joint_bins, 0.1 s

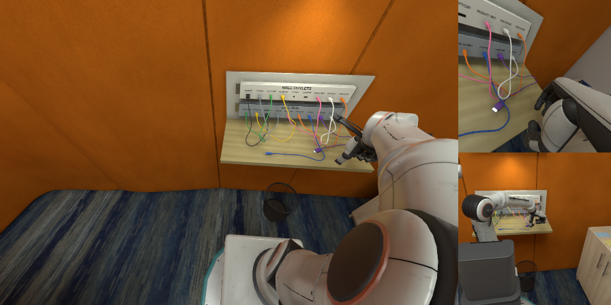R joints 37 -16 127 -18 35 15, 457 -284 934, 12 4 -99, 60 -80 4, 15, tips 24 41 154, 25 93 157, 9 62 105, -14 57 94, -30 56 85. Torso joints 353. Base. Camera 19 161 1418, 67 4 -74, 7 -100 0

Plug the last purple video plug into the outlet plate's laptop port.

120 125 130 105 136 160 29 128 128 128 128 128 128 128 128 128 128 128 128 128 128 128 128 128 128 128
